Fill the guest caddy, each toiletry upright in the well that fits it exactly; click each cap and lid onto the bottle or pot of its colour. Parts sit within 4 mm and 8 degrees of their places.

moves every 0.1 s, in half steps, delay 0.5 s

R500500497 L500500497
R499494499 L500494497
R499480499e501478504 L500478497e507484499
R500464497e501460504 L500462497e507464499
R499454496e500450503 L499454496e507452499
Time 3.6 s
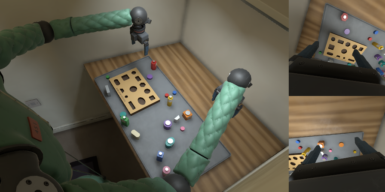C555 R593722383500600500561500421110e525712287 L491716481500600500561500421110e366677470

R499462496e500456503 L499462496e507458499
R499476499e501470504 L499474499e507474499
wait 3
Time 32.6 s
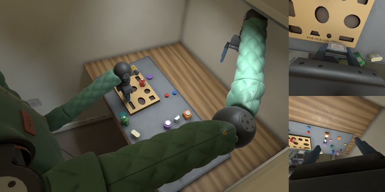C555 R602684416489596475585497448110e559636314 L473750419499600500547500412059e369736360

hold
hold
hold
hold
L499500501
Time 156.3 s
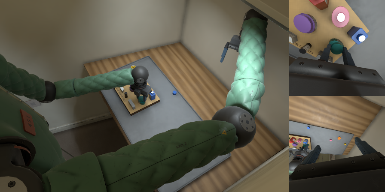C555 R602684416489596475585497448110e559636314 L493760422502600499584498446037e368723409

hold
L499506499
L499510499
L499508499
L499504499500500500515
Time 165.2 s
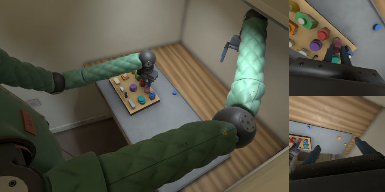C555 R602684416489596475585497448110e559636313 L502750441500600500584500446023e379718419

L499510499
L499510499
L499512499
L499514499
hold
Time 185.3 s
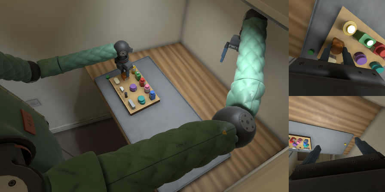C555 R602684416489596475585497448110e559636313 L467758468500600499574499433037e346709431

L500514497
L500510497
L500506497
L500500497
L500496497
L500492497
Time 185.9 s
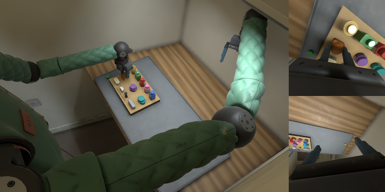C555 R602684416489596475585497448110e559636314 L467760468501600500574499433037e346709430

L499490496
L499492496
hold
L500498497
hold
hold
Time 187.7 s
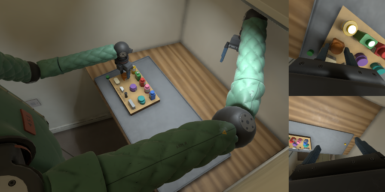C555 R602684416489596475585497448110e559636313 L467760468501600500574499433052e346709430

L452480505500468500500
L449492505500466500496
L446502505500464500500
L445508507500462500500
L446512505500462500500
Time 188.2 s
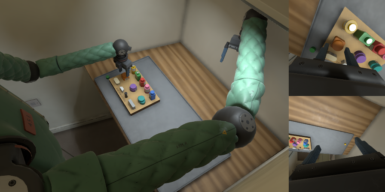C555 R602684417489596475585497448110e559636313 L466755468500600501576500435052e344709430

L446514505500464500500
L446520505501464501500
L450524504501468501500
L460532502500474500500
L470538501500480500500
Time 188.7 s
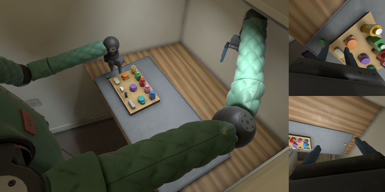C555 R602684416489596475585497448110e559636313 L452753470501600500593500462048e334710425

L486536500
L496526499501496501500
L499514499
L499506499500500500500
hold
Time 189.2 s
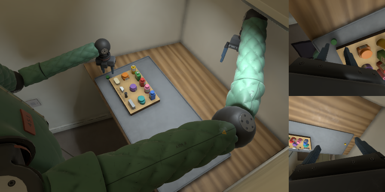C555 R602684416489596475585497448110e559636314 L439758472500600500600500491048e326713416

hold
L500512497
L500524497
L500528497
L499520499500500500481
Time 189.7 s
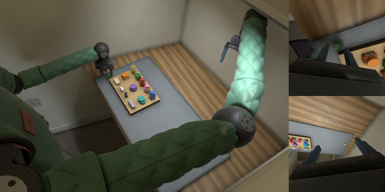C555 R602684417489596475585497448110e559636314 L437764472500600500600500496048e326714413

L500512497
L500506497
hold
hold
L500500497501500499471
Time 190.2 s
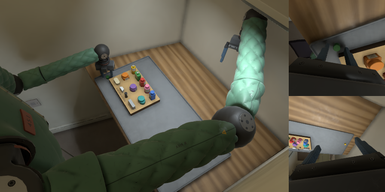C555 R602684417489596475585497448110e559636314 L437768472500600500600500495048e326715413

hold
hold
hold
L500490497
L501476499
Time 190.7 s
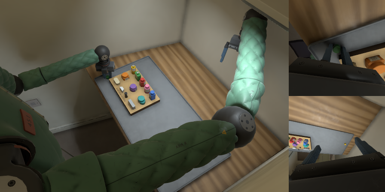C555 R602684417489596475585497448110e559636314 L437770472500600500600500495029e326715412

L511454497501502501500
L527436493500504500500
L550428491500508500500e544494536
L572430488499510501500
L591436487500514500500
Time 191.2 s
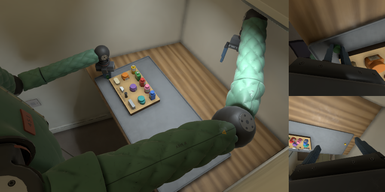C555 R602684417489596475585497448110e559636314 L437769472501600500600499495023e326715412

L599448484500516500500
L602458481500516500500
L605464481500516500500
L603468483500516500500
L599476484500514500500
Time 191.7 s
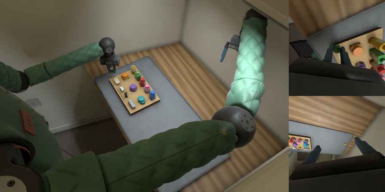C555 R602684416489596475585497448110e559636314 L449753470500600500599500489023e333714418

L584490485501512499500
L564506488501510499500
L538518493
L516522496
L501522496
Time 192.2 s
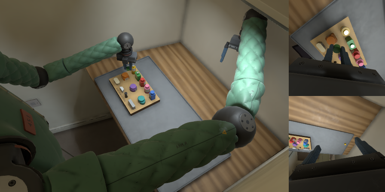C555 R602684417489596475585497448110e559636314 L473744467500600500597500477023e357714425

hold
hold
hold
hold
hold
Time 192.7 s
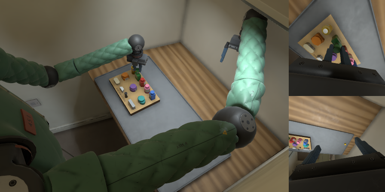C555 R602684417489596475585497448110e559636313 L487745465500600501595500470023e370714426

L499500499
L497500500
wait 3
L501502499
L501506499
L501510499499500499500
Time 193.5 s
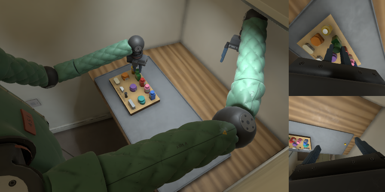C555 R602684416489596475585497448110e559636313 L487747465500600501595500470023e369714426

L499510499
L499510499
L500510497
L500510497
L499510499
L499510499
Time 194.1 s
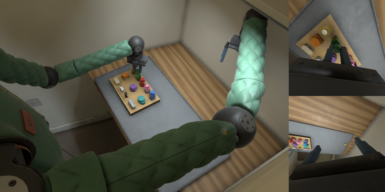C555 R602684416489596475585497448110e559636313 L487748465500600500595500470023e369714426

L499512499
L500510497
L500510497
L500514497
hold
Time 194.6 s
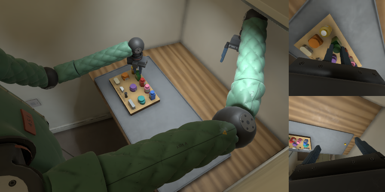C555 R602684416489596475585497448110e559636313 L487751466501600500595499470023e369715425

L499510499
L499504499
L499500499
L499496499
L499492499
L499490499
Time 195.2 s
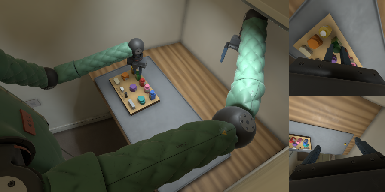C555 R602684416489596475585497448110e559636314 L487752465500600500595500470023e369715425

L500492497
hold
hold
hold
L499504499
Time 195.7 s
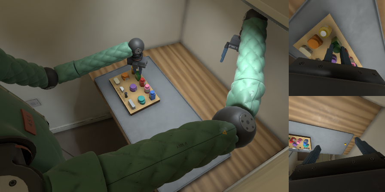C555 R602684417489596475585497448110e559636313 L487752466501600500595499470023e369715425

L499508499
L499508499
L500504497500500500515
hold
hold
hold
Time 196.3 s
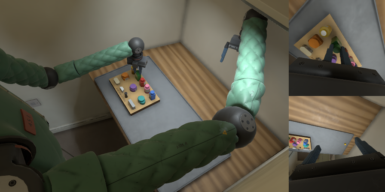C555 R602684416489596475585497448110e559636313 L487751466501600500595499470023e369715425

L499496499
L499480499
L500464494500502500500
L512458477500504500500
L524462456500506500500
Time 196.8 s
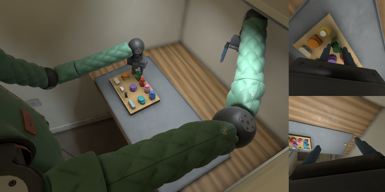C555 R602684416489596475585497448110e559636313 L487752465501600500595499470038e369715424

L542474428501508501500
L553482409501512501510e548508483
L560492393500514500500e555510476
L562496394500514500500
L559500394500514500500
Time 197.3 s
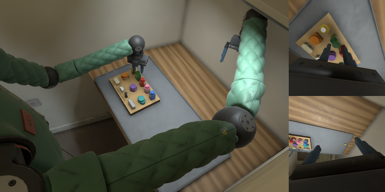C555 R602684416489596475585497448110e559636313 L488746464501600500595499469038e370714425

L560502393500514500500
L560504396499512499500
L563506393499514499500
L560506396500514500500
L560508393500514500500
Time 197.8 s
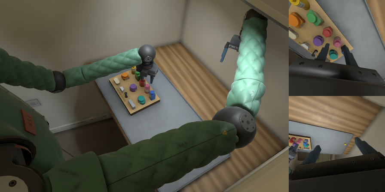C555 R602684416489596475585497448110e559636313 L503742439500600500591500458048e381717420

L557510396500512500500e564500462
L560510396500512500500
L560510396499514499500
L559512394499514499500
L559512394500514500500
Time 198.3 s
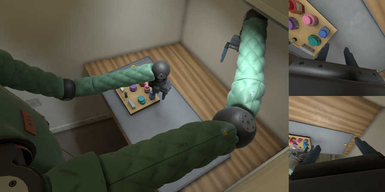C555 R602684416489596475585497448110e559636313 L517743415500600500586500449048e395720410

L562510394500514500500
L560512396499514499500
L557514399499512499500e564486454
L559516394500514497500
L559516397501514499500
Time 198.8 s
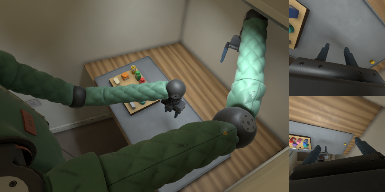C555 R602684416489596475585497448110e559636313 L534746386500600500579500438048e411720399

L557520396500514500500
L557522399500512500500
L556526403499512499500
L549528413499512499500e558470454
L539532431499510499500e552466482
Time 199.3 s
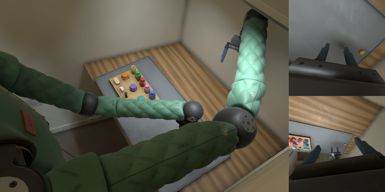C555 R602684416489596476585497448110e559636313 L549749362500600500571500430048e427717386

L527536451500506497500e544470496
L513536476
L503530492499502499500
L497518500
hold
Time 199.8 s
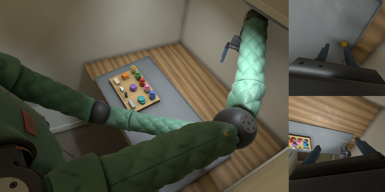C555 R602684416489596476585497448110e559636313 L565757335499600500562500422048e443711370

L497500500
hold
L499502501
L500514503
L501528504e513488510
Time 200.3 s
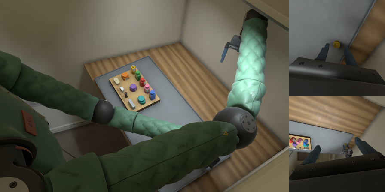C555 R602684416489596476585497448110e559636313 L568764330500600500560500420048e448708369

L499530504e515486519
L499522504501500499481e514486517
L496514501e510492507
L497506500500500500500
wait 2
L499498501500500500471
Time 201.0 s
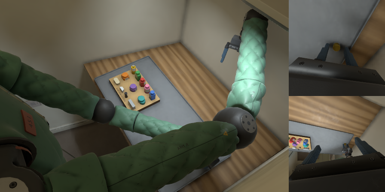C555 R602684416489596476585497448110e559636313 L568767330500600500560500420048e449707371

hold
L497500500
hold
L496498501
L494484506
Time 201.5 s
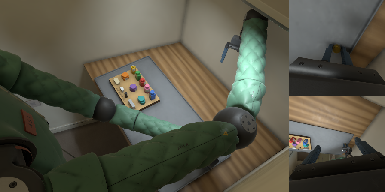C555 R602684416489596476585497448110e559636313 L568770331500600500560500420029e449706372

L489470514
L476460538
L460458562
L448460584
L443464593e450514577
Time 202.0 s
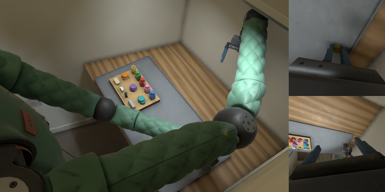C555 R602684416489596476585497448110e559636313 L568770331500600500560500420023e449706372

L440470598e446510582
L437472601e443508579
L438474597e441504572
L437476598e440502570
L438478600e439500569
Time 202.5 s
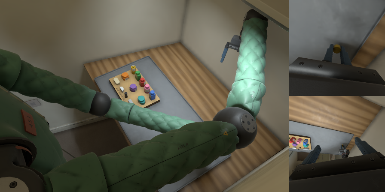C555 R602684416489596476585497448110e559636313 L561761342500600500560500420023e442709383

L438480600e440496567
L437480601
L438480600
L438482600
L438482600
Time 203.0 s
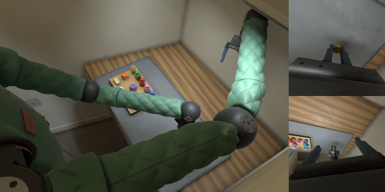C555 R602684416489596476585497448110e559636313 L546753368500600500560500420023e425712403

L437482598
L437482598
L437482601e437476559
L438484600e439472557
L440484601
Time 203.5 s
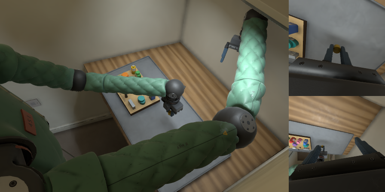C555 R602684416489596476585497448110e559636313 L530748394500600500560500420023e408711419

L437486601
L438486600
L437486598
L437488601
L435490603
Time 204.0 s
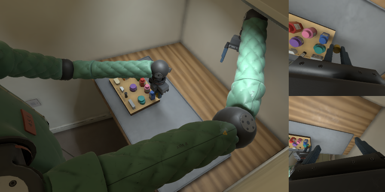C555 R602684416489596475585497448110e559636313 L515743420500600500560500420023e391706434

L438492597
L438492600
L441498594
L446504587
L456516569
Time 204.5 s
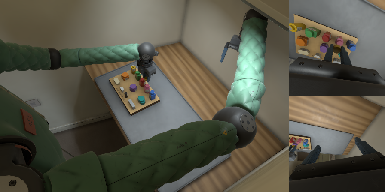C555 R602684416489596475585497448110e559636313 L500740443500600500560500420023e373699445

L467522549
L484526524e493494504
L493526507
L499518499
hold
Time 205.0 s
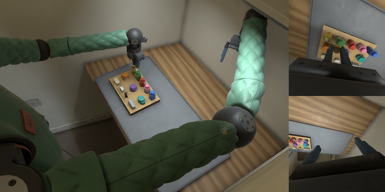C555 R602684416489596475585497448110e559636313 L484739471500600500560500420023e359691453

hold
hold
hold
hold
L501498496
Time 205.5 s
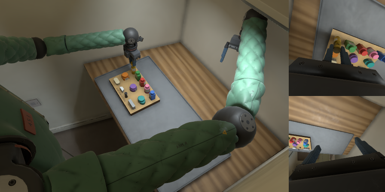C555 R602684417489596475585497448110e559636313 L479745478500600500560500420023e356689454

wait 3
L501502499
L501506499
L501510499501500499500
L500510497
L500510497
L500510497
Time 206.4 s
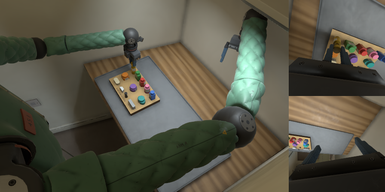C555 R602684417489596475585497448110e559636313 L480745478500600500560500420023e356689453

L500510497
L500510497
L500510497
L500510497
L500510497
